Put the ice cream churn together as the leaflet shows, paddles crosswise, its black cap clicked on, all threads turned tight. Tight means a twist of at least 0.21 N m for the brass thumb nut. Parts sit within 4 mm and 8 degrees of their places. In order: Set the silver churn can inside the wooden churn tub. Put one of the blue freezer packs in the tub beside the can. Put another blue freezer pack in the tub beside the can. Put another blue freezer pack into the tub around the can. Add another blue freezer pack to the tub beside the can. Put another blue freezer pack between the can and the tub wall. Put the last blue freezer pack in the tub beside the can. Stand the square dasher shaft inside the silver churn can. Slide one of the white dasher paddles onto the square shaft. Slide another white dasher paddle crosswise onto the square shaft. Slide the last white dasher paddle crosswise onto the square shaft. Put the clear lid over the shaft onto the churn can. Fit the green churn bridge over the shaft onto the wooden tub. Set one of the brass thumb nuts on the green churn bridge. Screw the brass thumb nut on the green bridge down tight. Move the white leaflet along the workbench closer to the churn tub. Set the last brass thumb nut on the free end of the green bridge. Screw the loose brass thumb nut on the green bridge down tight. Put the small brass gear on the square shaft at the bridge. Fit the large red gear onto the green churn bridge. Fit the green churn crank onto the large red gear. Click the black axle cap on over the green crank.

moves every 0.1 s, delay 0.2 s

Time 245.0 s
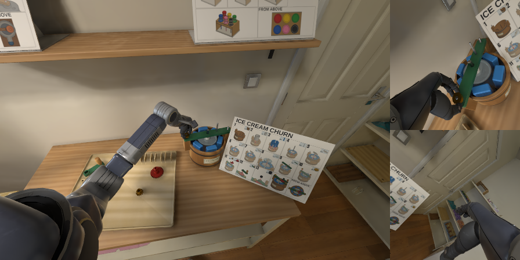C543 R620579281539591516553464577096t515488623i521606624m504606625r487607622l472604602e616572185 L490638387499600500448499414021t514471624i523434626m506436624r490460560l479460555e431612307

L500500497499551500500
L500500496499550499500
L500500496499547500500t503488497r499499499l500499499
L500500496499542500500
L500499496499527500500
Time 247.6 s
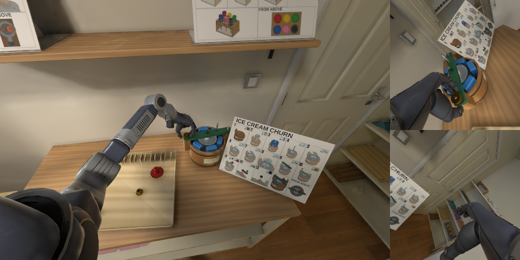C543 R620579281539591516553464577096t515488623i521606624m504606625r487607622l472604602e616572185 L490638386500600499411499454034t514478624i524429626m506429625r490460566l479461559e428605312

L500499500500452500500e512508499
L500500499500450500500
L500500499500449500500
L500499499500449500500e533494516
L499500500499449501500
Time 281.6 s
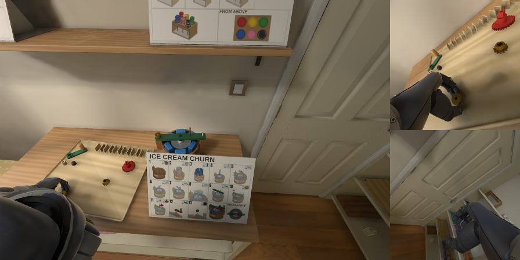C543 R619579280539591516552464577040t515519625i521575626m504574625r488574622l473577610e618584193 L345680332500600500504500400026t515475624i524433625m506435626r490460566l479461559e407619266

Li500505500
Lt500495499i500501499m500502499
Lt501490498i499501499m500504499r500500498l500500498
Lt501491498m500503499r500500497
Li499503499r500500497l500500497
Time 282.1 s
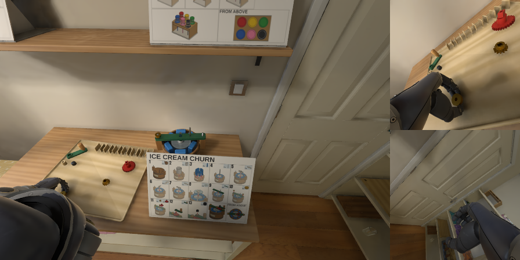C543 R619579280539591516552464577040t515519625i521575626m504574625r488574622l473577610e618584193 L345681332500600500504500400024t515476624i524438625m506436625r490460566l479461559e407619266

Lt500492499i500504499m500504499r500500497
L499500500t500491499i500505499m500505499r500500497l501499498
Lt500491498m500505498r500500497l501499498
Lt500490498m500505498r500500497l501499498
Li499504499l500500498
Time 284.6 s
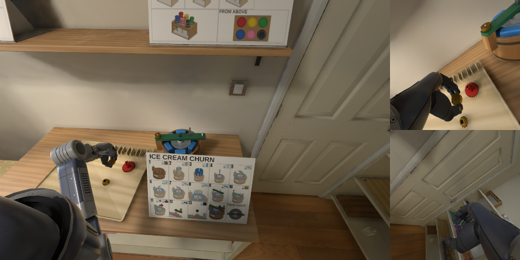C543 R619579280539591516552464577040t515519625i521575626m504574625r488574622l473577610e617584193 L409647355499600500504500400021t515473624i524438625m507436625r490457556l478459551e433633266

L548484517
L549484517
L548484517
L548484517
L548484517
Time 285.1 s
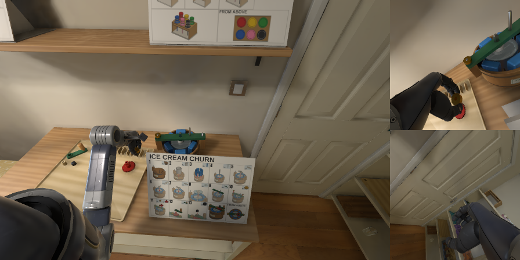C543 R619579280539591516552464577040t515519625i521575626m504574625r488574622l473577610e617584193 L437638365499600500504500400021t515473624i524438625m507436625r490457556l478459551e431630276

L548484516500501499500e501485535
L549483516e504483536
L548484516
L548484517
L548484517
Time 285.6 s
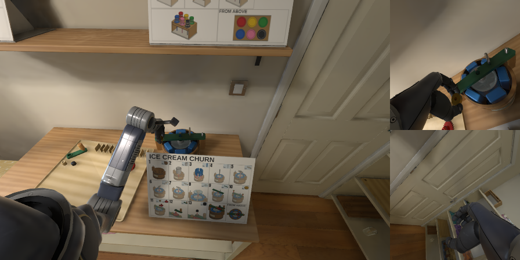C543 R619579280539591516552464577040t515519625i521575626m504574625r488574622l473577610e617584193 L464629375500600500503500400021t515473624i524438625m507436625r490457556l478459551e432623294

L548483517
L548484516
L548485516
L544495515
L535510512e521488510
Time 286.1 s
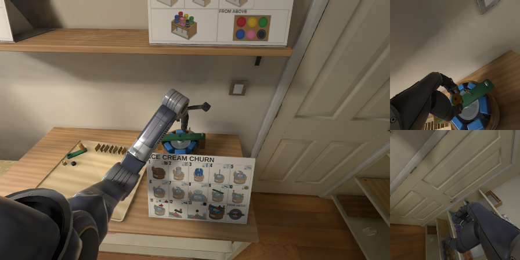C543 R619579280539591516552464577040t515519625i521575626m504574625r488574622l473577610e617584192 L491621384500600499503499400021t515473624i524438625m507436625r490457556l478459551e444611312

L522520507e511497502
L508521502
L500516500
L497508499t502489497i499504499
L497502499t501491498i499503499r500499500
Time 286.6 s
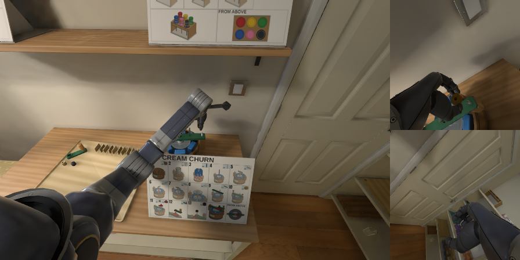C543 R619580280539591516553464577040t515519625i521575626m504574625r488574622l473577610e616584192 L508626390500600499503499400021t515473624i524438625m507436625r490457556l478459551e454606317

Lm499506498
hold
hold
hold
hold
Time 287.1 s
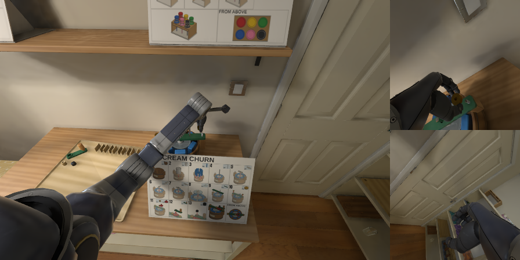C543 R619580280539591516552464577040t515519625i521575626m504574625r488574622l473577610e617584192 L508628390500600500503500400022t516474624i523437625m506437625r490457556l478459551e453607316

hold
L498500499
hold
L498499499
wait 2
L503504497
L506508496499500501500
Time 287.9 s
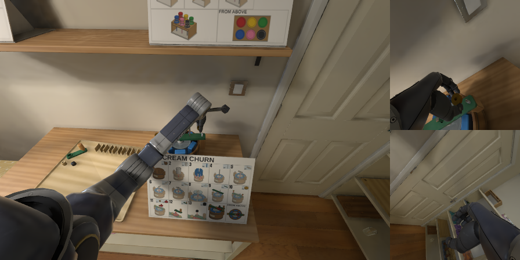C543 R619580280539591516552464577040t515519625i521575626m504574625r488574622l473577610e617584192 L507629390500600500503500400022t516474624i523437625m506437625r490457556l478459551e453608316

L506509496t499491498
L504507498
L501507498
R498499499 L499506498
L499505499
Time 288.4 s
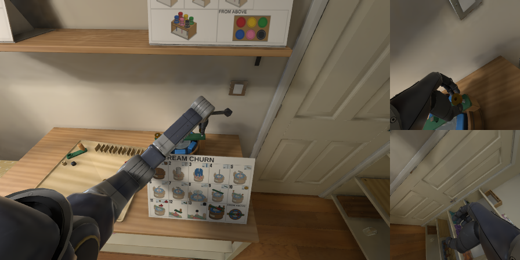C543 R619580280539591516552464577040t515519625i521575626m504574625r488574622l473577610e616584192 L510632389499600499503499400022t515474624i523437625m506437625r490457556l478459551e455608315

L499505499
L499505499t500489498i500503500m500507498
Lt500488497i500504499m500508497
Lt500489498i500504499m500507497
Lt500491498i500503499
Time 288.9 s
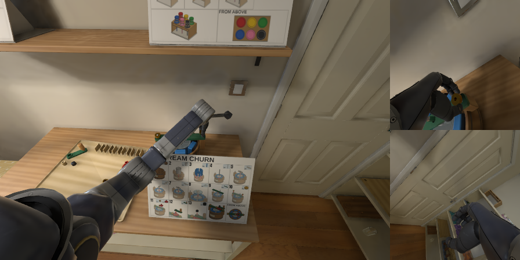C543 R619580280539591516552464577040t515519625i521575626m504574625r488574622l473577610e617584192 L510635389499600499503499400022t515474624i524437625m506436625r490457556l478459551e455610314

L498499499
L498502499
L498505499
L498504499
hold
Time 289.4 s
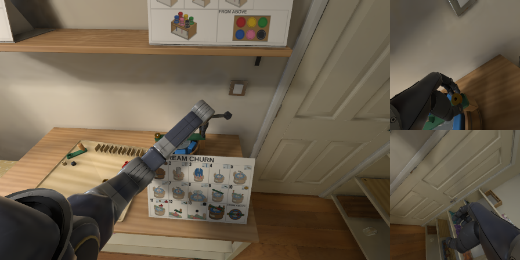C543 R619580280539591516552464577040t515519625i521575626m504574625r488574622l473577610e617584192 L510636389499600499503499400022t515474624i524437625m506436625r490457556l478459551e455610314

Lt500489497i499504499
Lt500487497i499505499m500508497
L498500499500503500500
L498500499500521500500
L498500498500541500500
L498500498500550499500t499488497e476497501
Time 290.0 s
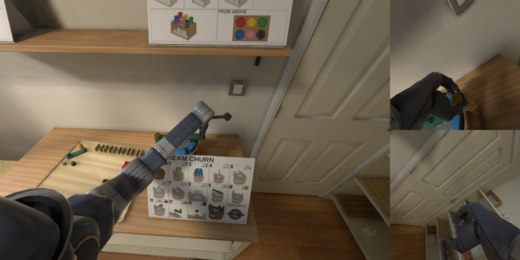C543 R619580280539591516553464577040t515519625i521575626m504574625r488574622l473577610e616584192 L510637389499600499501499400021t516473624i524437625m506436625r490457556l478459551e454610313

L498500498499551499500
L498500498500551500500
L498501498500551499500
L498500499499550499500
L497501499499547500500
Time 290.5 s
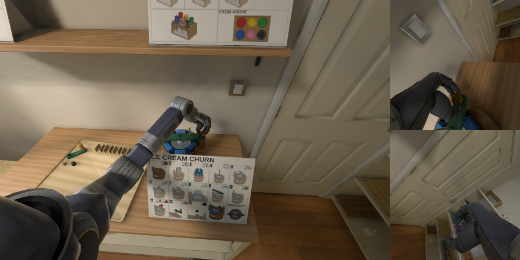C543 R619580280539591516552464577040t515519625i521575626m504574625r488574622l473577610e617584192 L511637389498600500423498436021t516473624i524437625m506436625r490457556l478459551e445607315

L498500499500538499500t499493498i499503499m500505498
L498498499500520498500t500499500i500501500m500501500
L498497500499499499500t500501500i500499500m500499500
L498497500500477500500t500502500i500497500m500497500
L499498499500462500500t500503500i500496500m500496500e490537478
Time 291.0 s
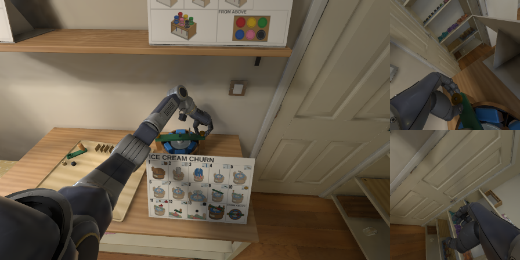C543 R619580280539591516553464577040t515519625i521575626m504574625r488574622l473577610e616584192 L510637389499600500400499503022t516474624i524437626m506436625r490457556l478459551e452594324

L498498498500455499500t500504500i500496500m500496500e498540474
L498499499500450500500t500502500
L499499500501448501500i500497500r500501501l500500501
L500500500501449500500m500499500r500500503l500502502
L500500500500448500500t499500500i499498500r500500504l500502505
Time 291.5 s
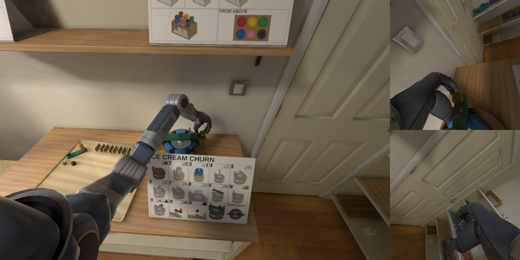C543 R619579280539591516552464577040t515519625i521575626m504574625r488574622l473577610e617584192 L510636389499600499422499438032t516478624i525431626m506431625r490457556l478459551e449610314

L500500499500445501500r500501503l500501504
L500500499500444501500r500503504
L500499499500443501500t500499500r500502504l501500502
L500499499500444501500t500495500i500506500m500505500r500501505l501501504
L500499498500448501500t500495500
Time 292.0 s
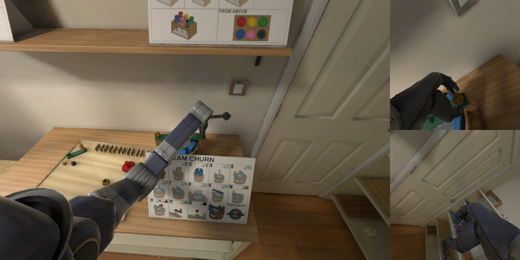C543 R619579280539591516552464577040t515519625i521575626m504574625r488574622l473577610e617584193 L510636389501600499512499401034t515478624i524429626m506430625r490459561l478460556e460612311

L499499498500454501500t500499500i500506500m500505500
L499499498500471501500t501500500i500507500m500505500
L499499498499491501500i500506500m500505500
L498499499499516501500t500497499i500502499m500501499e486510499
L499500498500536500500t501492498i499503498m500502498r500500499l500499499
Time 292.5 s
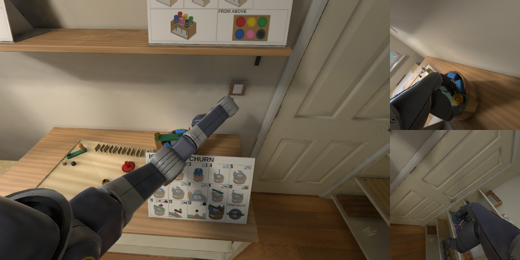C543 R619579280539591516553464577040t515519625i521575626m504574625r488574622l473577610e616584192 L510636389500600500584500445025t515476625i524436626m506435626r490460566l479461560e480598316

L499500497500546499500t501487497i499505498m500504498r500500497l501500497
L499500498499552500500t500487497i499506498m500505498l501500497
L499500499499556500500t498488497i499508498r500500497l501500497e459519490
L498500499500558500500m499506498r500500497l501500497
L498500498500557499500r500500497
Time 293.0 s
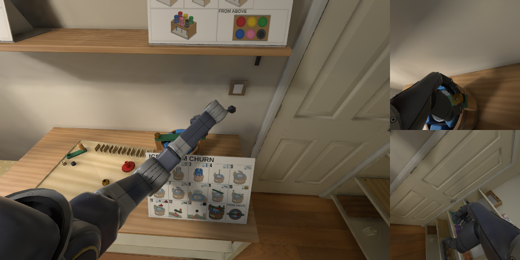C543 R619579280539591516552464577040t515519625i521575626m504574625r488574622l473577610e617584192 L510636389500600499534500406022t517473624i524437626m507436625r490460563l479461557e465610312

L498500498500554499500r500500497l500500498
L498500499500552499500
L498500499499552500500r500499497l500499498
L497499499499552500500
L497499500499549499500
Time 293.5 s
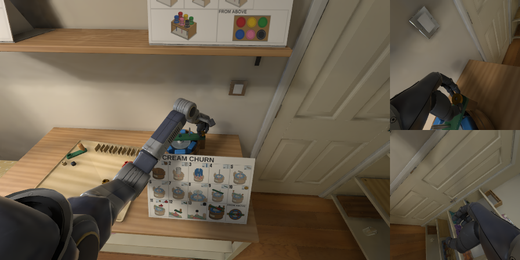C543 R619580280539591516552464577040t515519625i521575626m504574625r488574622l473577610e617584192 L510636389499600500435499424021t516473624i524437626m506436625r491460559l479461554e450612311

L497500500500546499500r499499499l500499499
L498499499500536498500t499494499i499504499m500503499
L498499499500518499500t500499500i500501500m500501500r500500501l500500501
L498499500500497500500t500501500i500498500m500498500r501501501l500501501
L498499500500476500500t500502500i500497500m500497500
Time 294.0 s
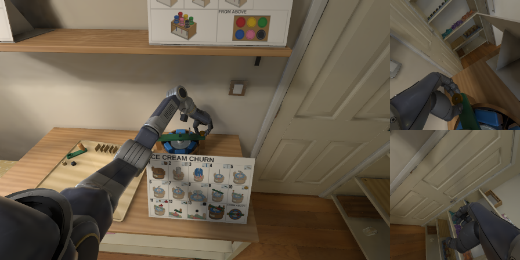C543 R619580280539591516552464577040t515519625i521575626m504574625r488574622l473577610e616584192 L510636389499600500400499499021t516473624i524437626m506436625r490459557l479459552e454597323

L498500499500462500500t499503500i500496500m500496500
L498500499500455500500t500503500m500497500e494534476
L499499499500451500500t500501500i500498500
L500499499500449500500
L500499499500449500500t500499500
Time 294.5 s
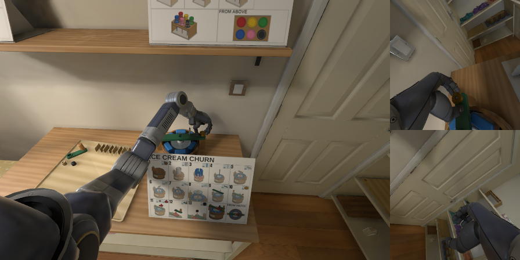C543 R619579280539591516552464577040t515519625i521575626m504574625r488574622l473577610e617584192 L510637389499600500411499454030t516477624i524432626m506431625r491460558l478460553e450608315

L500499499500448500500i500497500m500499500r499500502l501500502
L500500499500445501500
L500500500500443501500t499500500l500501503
L499499500501443501500t499501500i499500499r500500502l500501504
L499499499500444501500t499496500i499507499m501505500r500500506l500500505
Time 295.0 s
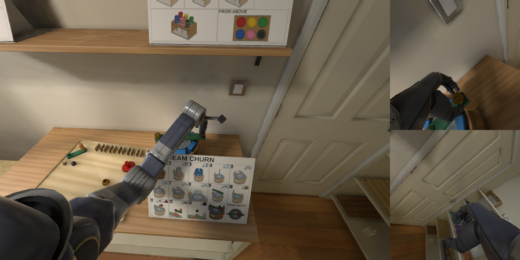C543 R619579280539591516552464577040t515519625i521575626m504574625r488574622l473577610e617584192 L510636389500600499491499400031t516476624i524429626m506430625r490460560l479460554e458615309

L500499498500448501500
L500499498500454501500t500501500m500505500
L499499498500471501500t501501500i500504500m500505500
L498499498499491501500i500504500m500505500
L498499498499515500500t501498500i500499500m500501499
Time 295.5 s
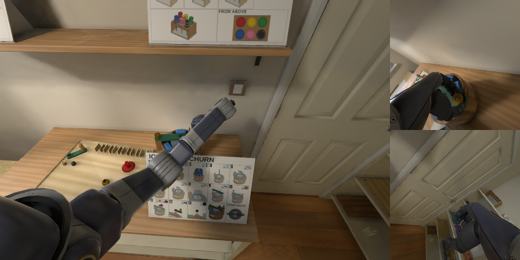C543 R619580280539591516552464577040t515519625i521575626m504574625r488574622l473577610e616584193 L510636389500600500579500439025t514475624i523435625m506435625r490460566l479461560e479601315

L499499498499536500500t501493499i500501499m500502498r500500499l500500499e469527494
L499500498500546500500t501488498i499503499m500504498r500500497l500500497
L499500498500552500500t500487497i499505499m500506498l501500497
L499500499499556500500r500500497
L499500499499557499500t498489497i499508498m499508498r500500497l501499498
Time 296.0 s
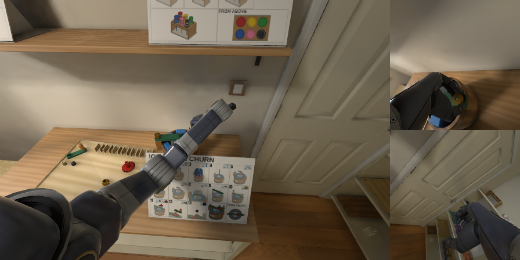C543 R619579280539591516552464577040t515519625i521575626m504574625r488574622l473577610e617584192 L510636389500600500552500415023t516474624i524436625m506436625r490460565l479461559e470608313

L499500499500557499500l500500498e469505497
L499500499500556499500r500500497l500500498
L498500498499555499500i499507498l500500498
L498500498499554499500m500507497r500499497l500499498
L498500499500553499500
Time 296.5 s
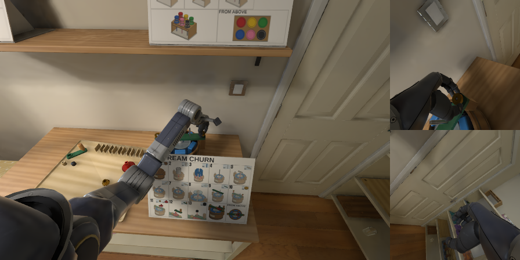C543 R619580280539591516552464577040t515519625i521575626m504574625r488574622l473577610e617584192 L510637389499600500450499413022t516473624i523436625m506436625r490460560l479460555e453614310

L498500499500549499500l500499498
L498500499499545499500t499488497r499499498
L498499499499533499500
L498499499499515499500
Lr500498499l500499499
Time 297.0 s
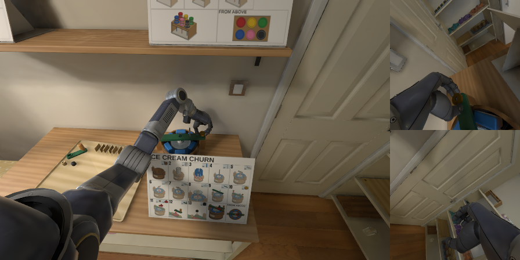C543 R619580280539591516552464577040t515519625i521575626m504574625r488574622l473577610e617584192 L510637389499600500400499491022t515474624i523437625m506437625r490459557l478459552e454600321

L498499498500500500500
hold
L498499499
hold
Lt499489497i499506498m500506498
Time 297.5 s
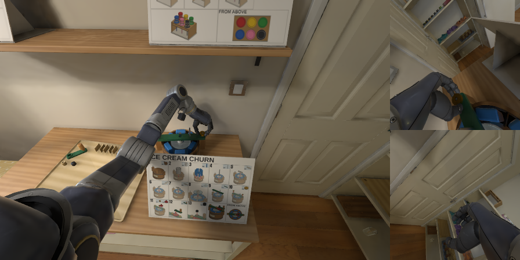C543 R619580280539591516552464577040t515519625i521575626m504574625r488574622l473577610e616584192 L510637389500600500400500504022t515474624i523437625m506436625r490457556l478458551e456596323

Lt499495499i500503499m500503499
Lt500501500i500499500m500499500
L499499499500489500500t500502500i500498500m500498500
L499500500500471500500t500503500i500497500m500497500
L498500499500460500500t500503500i500496500m500497500
L498499499500455500500t500502500
L499499499500451500500
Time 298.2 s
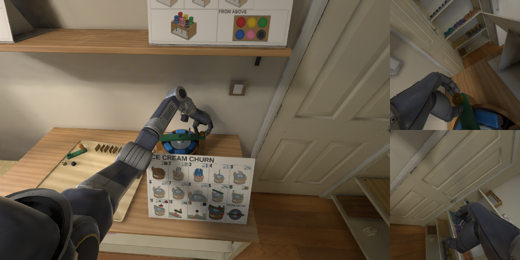C543 R619580280539591516552464577040t515519625i521575626m504574625r488574622l473577610e616584192 L510637389499600500401499483027t514476624i524434625m506434625r490457556l478458551e453602320

L500500499500449500500i500498500m500497500r500502502l500501502
L501500499500448500500r500502504l500502503
L500500499500447501500r500503505l501503505
L500500499500445501500t501500500r500501506l501501503e524496503
L500499499500443501500l501502503
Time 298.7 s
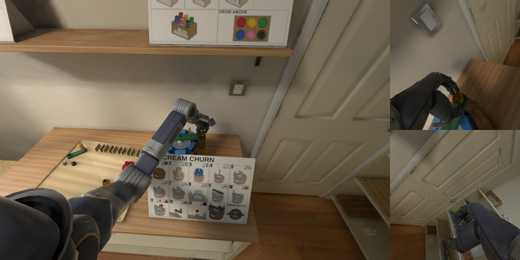C543 R619580280539591516552464577040t515519625i521575626m504574625r488574622l473577610e617584192 L510637389500600499455499411033t514478624i524430625m506430625r490458558l478459552e453615309

L499499500500443501500r500500504l501501503
L499500499500445501500t500495500i500504500m500505500r500500503l500500504
L499499498500449501500
L499499498500456501500t500499500i500504500m500505500
L499499498500474501500t500501500i500504500m500505500
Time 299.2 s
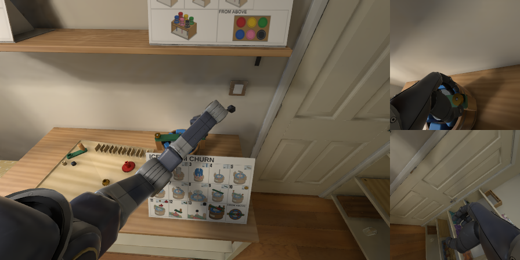C543 R619580280539591516552464577040t515519625i521575626m504574625r488574622l473577610e617584192 L510637389501600500556499417031t515477624i524431625m506430625r490460565l479462558e471608313

L499499498499497501500t500502500i500504500m500505500
L498500498499521500500i500505500m500501499
L498500498500538499500t501495499i500501499m500503498l501500499e466530493
L499500498500547500500t501490498i499502499m500504498r500500498l501500498
L500500499500553500500t501486497i499505498m500506498r500500497l501500497
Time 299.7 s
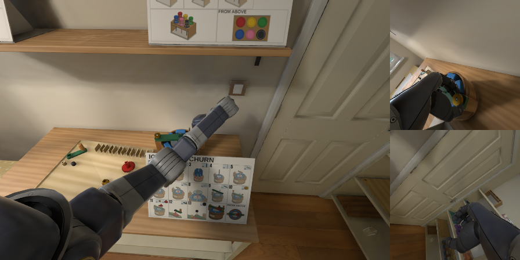C543 R619580280539591516552464577040t515519625i521575626m504574625r488574622l473577610e616584192 L510637389500600500576500435025t515477624i524437625m506436626r490460566l478461560e477602315

L500500499499556499500i499507498r500500497
L500500499499557500500t500494499i499506499m500503499r500500497l501500497
L500500499500557500500t500493499m500504499r500500497e471504499
L500500498500555499500t500491498i499507498m500505498r500500497l500500498
L500500498500554499500t500489497r500500497l500500498
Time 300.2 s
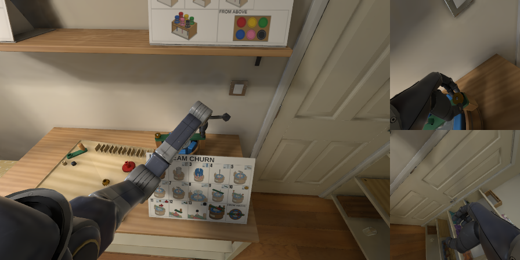C543 R619580280539591516552464577040t515519625i521575626m504574625r488574622l473577610e617584192 L510637389499600499486499401021t516473624i524435625m506437625r490460562l479461556e458614309

L499500498499553499500i499507498l500500498
L499500497499551500500r500499497l500499498
L499500497500547500500
L499499497499544499500t501491498
L499499497499531499500t500496499i500503499m500502499r500500501
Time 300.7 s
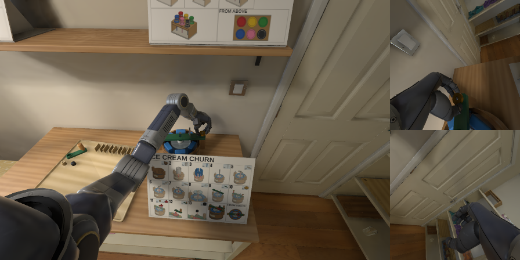C543 R619579280539591516552464577040t515519625i521575626m504574625r488574622l473577610e617584192 L510637389499600500408499460021t515473624i523436625m506437625r490460558l479460553e451606316

Lt500501500i500499500m500499500r500501501l500501501
L498499498500490500500t500501500i500498500m500498500
L498499498500470501500t500502500i500497500m500497500
L498500498500460501500t501503500i500496500m500497500
L499500499500454500500m500498500
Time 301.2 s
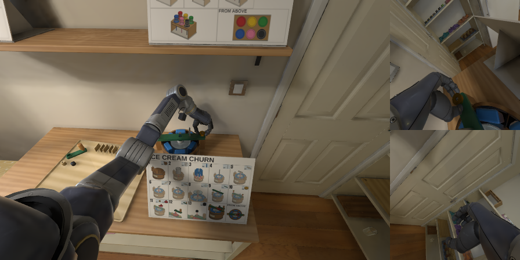C543 R619579280539591516552464577040t515519625i521575626m504574625r488574622l473577610e616584192 L510636389500600500400500496025t514475624i523434625m506436625r490460558l478460553e454598322

L499500500500450500500t501500500
L499499500501449500500t500499500
L500499499501448500500i500499500m500498500r500500501
L500500499500447500500r500500502l500500502e518503497
L500500499500445501500t500501500m500498500r500499505l501501503
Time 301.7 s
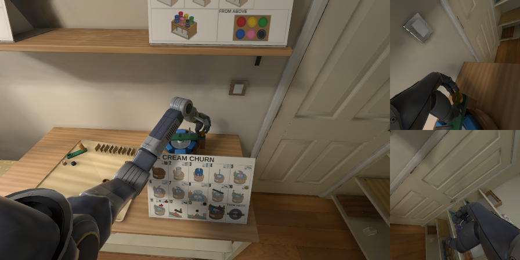C543 R619579280539591516552464577040t515519625i521575626m504574625r488574622l473577610e617584192 L510637389499600499439499420030t515477624i523431625m506432625r490460558l478461553e451613311

L499499500500443501500l501500504
L499499500500442501500t500500501i500501500r499500506l500500503
L499499500500445501500t500496500i500505500m501504500l500500503
L499499499500449501500t500495500r500500502
L499499498500458501500t500495500i500505500m500504500
